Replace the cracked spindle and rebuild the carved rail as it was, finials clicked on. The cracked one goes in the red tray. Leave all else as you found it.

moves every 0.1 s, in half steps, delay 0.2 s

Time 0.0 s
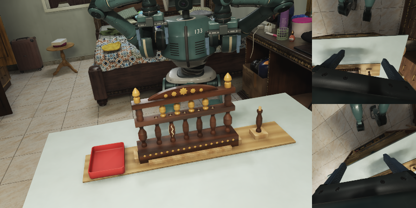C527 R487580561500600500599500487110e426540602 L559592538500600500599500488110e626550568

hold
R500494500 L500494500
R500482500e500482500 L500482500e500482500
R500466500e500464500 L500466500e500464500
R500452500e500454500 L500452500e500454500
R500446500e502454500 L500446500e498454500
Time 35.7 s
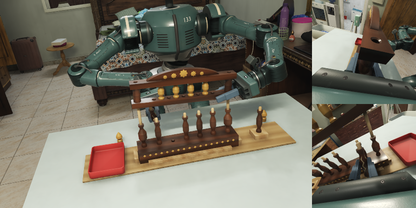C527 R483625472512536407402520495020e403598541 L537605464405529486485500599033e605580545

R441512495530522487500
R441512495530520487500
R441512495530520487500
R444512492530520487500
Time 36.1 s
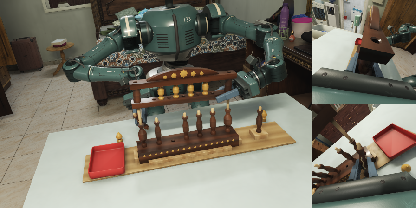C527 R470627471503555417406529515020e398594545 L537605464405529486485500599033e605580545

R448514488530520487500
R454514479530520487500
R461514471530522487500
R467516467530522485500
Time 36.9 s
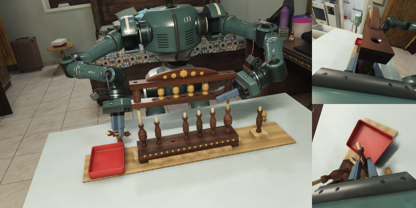C527 R449633462497586450423530557020e398589543 L537605464405529486485500599033e605580545

R470514462528520488500
R475520469525516488500
R478530475519514491500
R485538484512510496500
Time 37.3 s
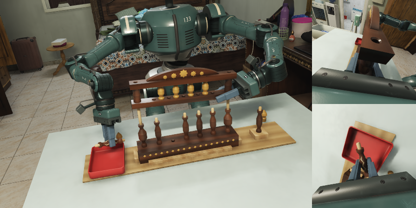C527 R443637454500596471436523573020e407589536 L537605464405529486485500599033e605580545

R493540491506504499500
R497538496502502500500
R498528500500500500510
R500514500500500500509
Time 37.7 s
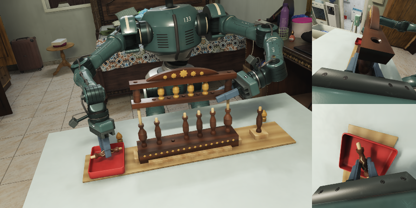C527 R440644450503598481442517580020e413591532 L537605465405529485485500599033e606580545

R500504500
hold
hold
hold
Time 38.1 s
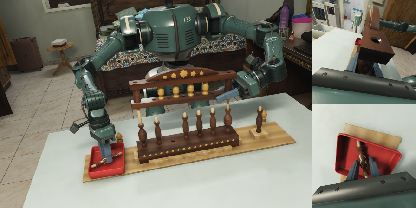C527 R439648450503598481442517580029e414592532 L537605465405529485485500599033e606580545

hold
R500498500
R500490500
R500480502
R507468507496498501500e483480507
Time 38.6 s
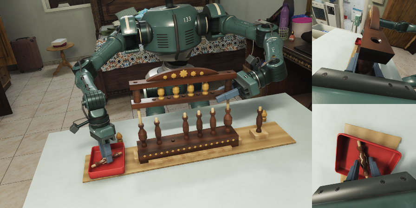C527 R439648450503598481442517580029e414592532 L537605465405529485485500599033e606580545

R515458516492494501500e473482512
R529456532486490504500e463486522
R543460546481484507516e456490531
R553466559475480508500e453494537
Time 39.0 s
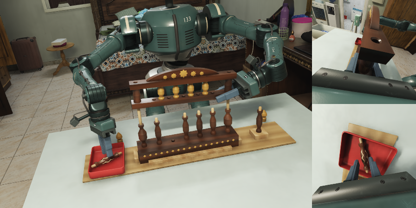C527 R441642452503598478441519578029e410590533 L537605465405529485485500599033e606580545

R560474564473478506500e459500536
R570478560471476506500
R578482551471476508500
R587490538471476508500
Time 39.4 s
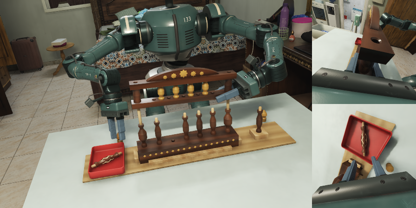C527 R452634463502592461430529565045e401588540 L537605465405529485485500599033e605580545

R593496527473476508500
R600498517471476508500
R601498511471476508500
R603502511471476508500
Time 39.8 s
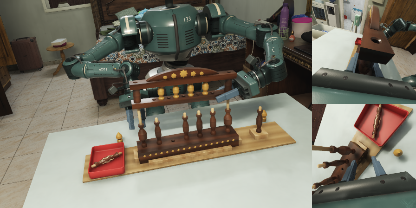C527 R470632472505582443417536544045e402591540 L537605465405529485485500599033e606580545

R603502513471478506500
R603500513471478506500
R603498513471476508500
R603500513471476508500
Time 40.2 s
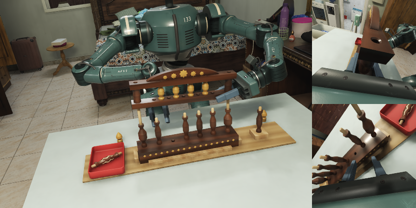C527 R492632474511568428410537521045e413596533 L537605465405529485485500599033e606579545

R603500513471476508500
R605500515469476509500e572516479
R605500515469476507500e572512483
R605498515471476506500
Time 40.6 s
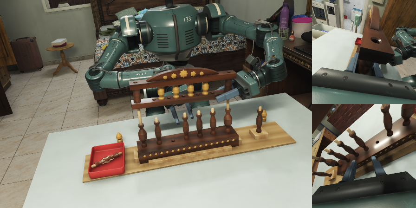C527 R514631477521552418406533497045e428602528 L537605465405529485485500599033e606579545

R603500515471476508500
R603502511471476508500 L502500500
R604504507471476508500
R603506499471478508500
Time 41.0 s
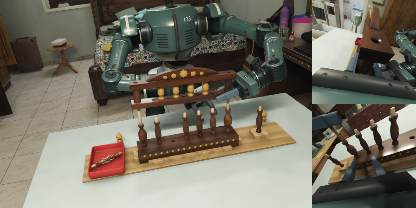C527 R537631480534535413407524473045e444604525 L537605465405529485485500599033e606579545

R600510491471478506500
R591510486473478506500
R575510487479482505500
R555508490484486504500
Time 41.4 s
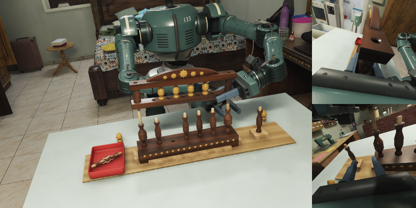C527 R560633480547518414412510454045e460607525 L537605465405529485485500599033e605579545

R531506493490492503500
R514504496
hold
hold
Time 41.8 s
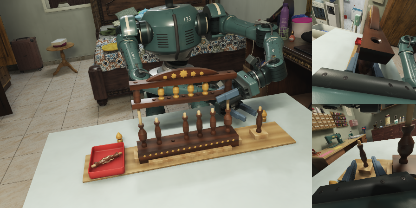C527 R572634478555509417417500444045e470607527 L537605465405529485485500599033e605579545

hold
hold
R500500498
R499500496
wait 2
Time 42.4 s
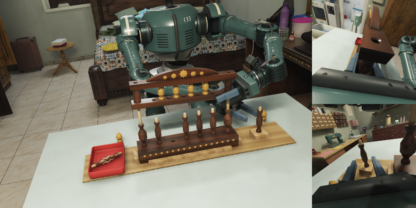C527 R572635477556509417417500444045e470607527 L537605465405529485485500599033e605579545

hold
R503500495500500500491
R507502491
R513502482
R520504473
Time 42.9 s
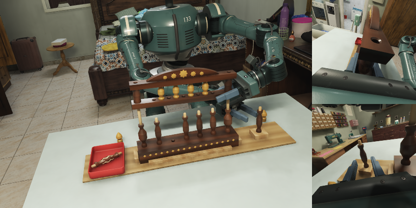C527 R573635476556509417417500444036e471607527 L537605465406529485485500599033e605579545

R524504468
R522502470
R515502480
R508502487
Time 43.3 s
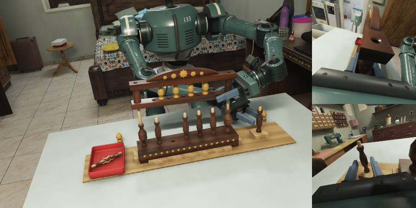C527 R577635470556509417417500444036e475607528 L537605465406529485485500599033e605579545

R505502493
hold
R500500502500498500500
R498500500500498500464
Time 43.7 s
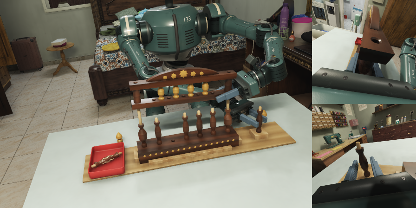C527 R579636468556509417417500444036e479606530 L537605465406529486485500599033e605579545

R500500500500500500500
hold
R500500500
hold
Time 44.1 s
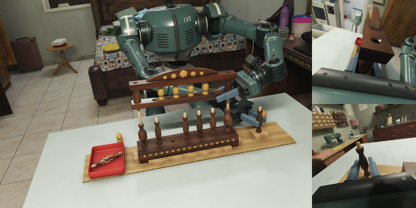C527 R579636468556509418417500444022e479606529 L537605465406529486485500599033e605579545

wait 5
R502500502
hold
hold
hold
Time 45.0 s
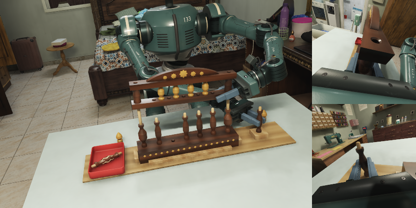C527 R579636468556509418417500444019e479606529 L537605465406530486485500599033e605579545

R500496500e501488494
R500490500e499488494
R500482500
R498476502
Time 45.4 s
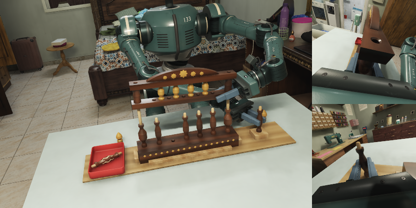C527 R579635468556509418417500444019e479606529 L537605465406530486485500599033e605579545

R490472514500502500500
R478470528500504500500
R456470541500506500500
R437476550500508500500
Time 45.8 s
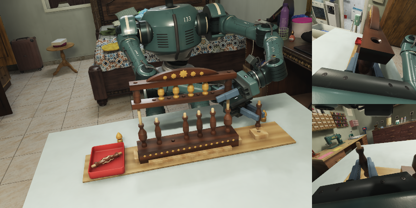C527 R577630470555509417417500445019e477603527 L537605465406530486485500599033e605579545

R417482543500510500500
R405486530500512500500
R395490514498512500500e418494490
R389492498498512500500e412490495 Le500488498
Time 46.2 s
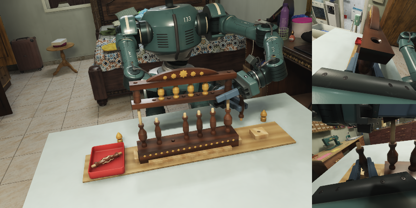C527 R563625480550509414414500450019e464603524 L537605464406530486485500599033e605579545

R388494484500512500500e411486499
R388494478500512500500
R389496476500512500500
R385494475500514500500
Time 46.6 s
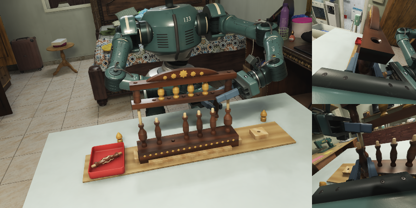C527 R539623479543509410410500457019e445601523 L537605464406530486485500599033e605578545

R387494476500512500500
R391494476498512500500e417478527
R404496468498510498500e431476524
R421498461500508500500
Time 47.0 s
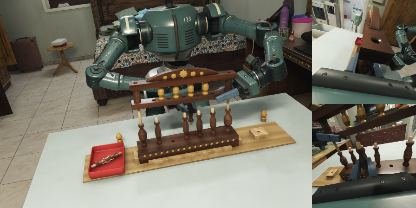C527 R515622474535509407406500465019e426598527 L538605464406530486485500599033e605578545

R447498453
R470500448500504500500
R486502449
R499500456
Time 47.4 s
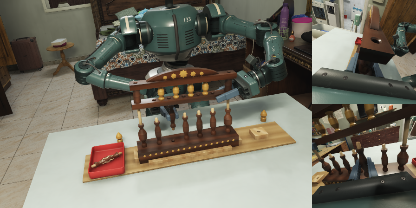C527 R500621465530509405405500470019e414593532 L538605464406530486485500599033e605578545

R503500467
R505500479
R502500490
hold
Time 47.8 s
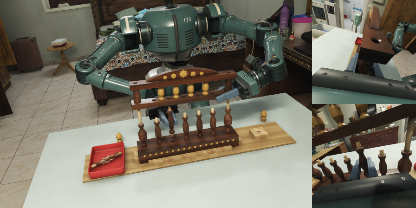C527 R499622457529509405404500471019e415593531 L538605464406530486485500599033e605578545

hold
R500504500502500500500
R500510500
R500518500504500501500
R500522500505500503500
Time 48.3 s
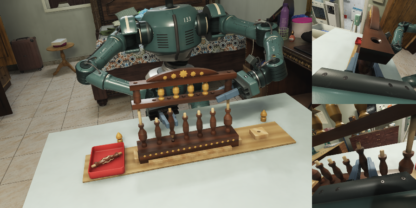C527 R499622456529509405404500471019e416593530 L538605464406530486485500599033e605578545

R500522500504500501500
R500522500
R498522500502498502500
R499528504504498501500
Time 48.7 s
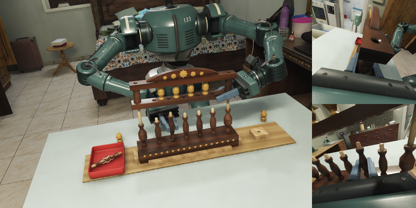C527 R499626456529512405404500471019e416594530 L538605464406530486485500599033e605578545

R499536504506500501500
R499542506
R499542506509500503500 L500494500
R499542506 L502488500501500496500
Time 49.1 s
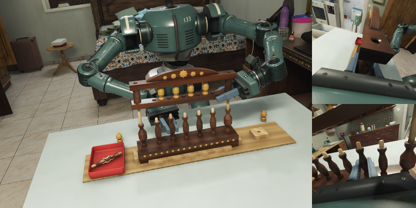C527 R499628456529510405404500471019e417596531 L538605465406530485485500599033e605578545

hold
L502492500
hold
hold
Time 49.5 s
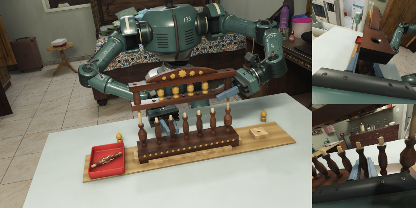C527 R499629456529510405404500471019e417597531 L538604465407533486485500599033e605576545

R499520504
R498510502506500501513e501488496
R498506502e498490498
hold
hold
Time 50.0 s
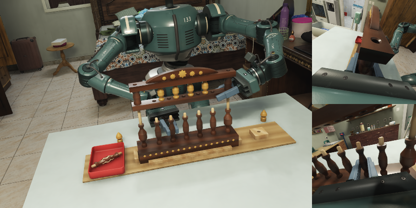C527 R499630456529511405404500471022e417596531 L538604465407533486485500599033e606576545

hold
R499498508 L500496500
R496496517500498500500
R493492531502494500500
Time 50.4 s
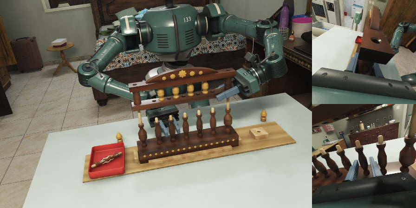C527 R499630456529512405404501471032e417596531 L538604465407533486485500599033e606576545

R492486544506490497500
R496476551509482493500
R499468551511476490500 L500498500
R505464544513472490500 L500502500
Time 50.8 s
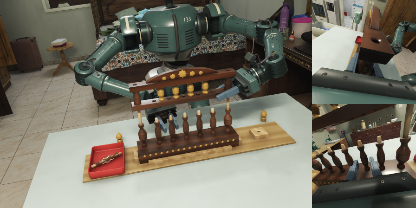C527 R498628462533514407406502467032e412594533 L538604464407533486485500599033e605576545

R510460537513468490500 L500506500498500502500
R512456528513466490500 L500512500
R513454522511466492500 L500516500500500502500
R516448514509466493500 L500522500500500502500
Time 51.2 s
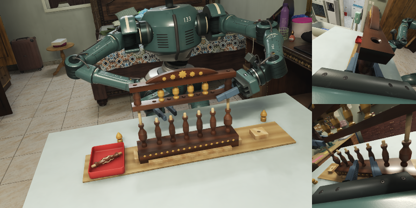C527 R499621472552519417415512449032e402588539 L538604464407533486485500599033e605576545

R519444507507464495468 L500524500
R522438501506464499500 L500522500
R524434500505464503500 L500518500
R524430500503464508500 L500516500
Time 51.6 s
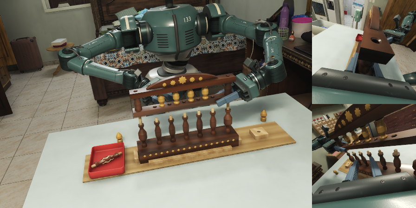C527 R502610475572521434431521431031e397580543 L538609464407535486485500599033e605578544

R522434499502466512500 L500514500
R520436497498470516500 L500512500
R518438495497472523500 L500510500
R516448487496474527500 L500508500
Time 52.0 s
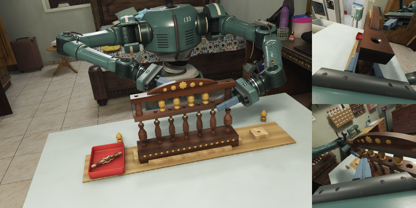C527 R507595475586527456450520416000e400562541 L538613465407534486485500599033e604581544

R515456480496478529500 L500506500
R512470474498480529500e559446487
R509476468497482531500e560464481
R508488458497484531500e563480474
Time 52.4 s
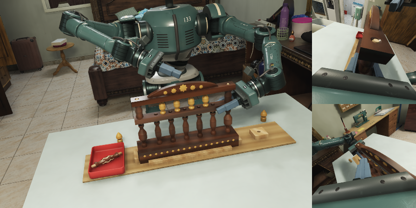C527 R510584472586542472464510407000e411542539 L538616465407534486485500599033e604582544

R507494454498486531500e566492470
R505500463500490524500e557500473
R502502475501494518500e540504482
R502500486
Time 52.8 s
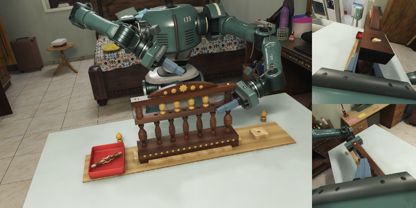C527 R512580464577561481475502403000e425537534 L538616465407534486485500599033e604582544

hold
R500500500498500500500
hold
R498500500
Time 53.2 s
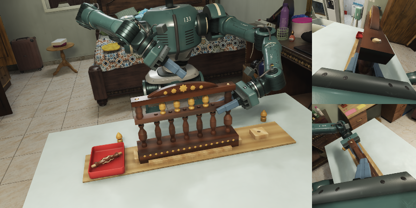C527 R512581460573567484478500403000e430538531 L538616465407534486485500599033e604582544

R498508500
R498518500
R498526500e491520491
R500526500e489524492
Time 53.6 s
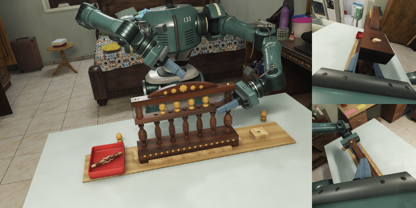C527 R512581460572567483478500402000e430538531 L538616465407534486485500599033e604582544

R500522500e493516495 L500502500
R500522502 L500504500
R500528502 L500506500
R500532500 L500506500
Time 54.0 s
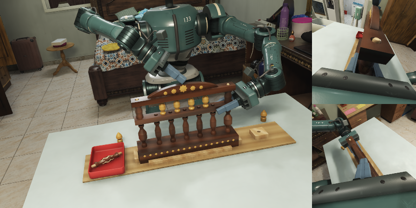C527 R512585460573566483478499403000e428541530 L538616465407535486485500599033e604583544

R498534500 L500504500
R498536502 L500500500
R498536502
hold
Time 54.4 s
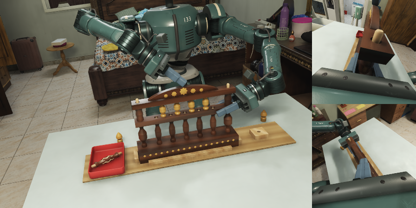C527 R512588460574565482477499403000e427543530 L538618465407534486485500599033e603584544

hold
R498530502 L500500498500500500519
R496522503
R493508507505496505500
